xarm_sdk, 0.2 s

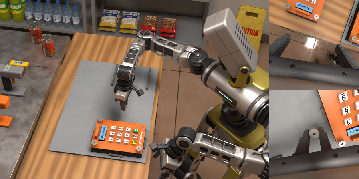R 372 -351 111, 0 0 -100, 84 54 0, 22. L 540 64 234, 33 -27 -90, -64 -77 0, 110. Base. Camera 1147 654 1472, -45 -55 -70, -79 61 3
right.set_servo_cartesian([372.4, -351.2, 111.1, -180.0, 0.2, 122.9])
right.set_gripper_position(174)
left.set_servo_cartesian([539.7, 64.4, 234.1, 180.0, -25.5, -39.5])
left.set_gripper_position(850)
base.move(0.0, 0.0, 0.0)

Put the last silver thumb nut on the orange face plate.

right.set_servo_cartesian([368.0, -320.2, 111.1, -180.1, 0.0, 148.8])
right.set_gripper_position(0)
left.set_servo_cartesian([539.8, 64.4, 234.0, 180.0, -25.5, -39.5])
base.move(-0.3, 0.0, 0.0)
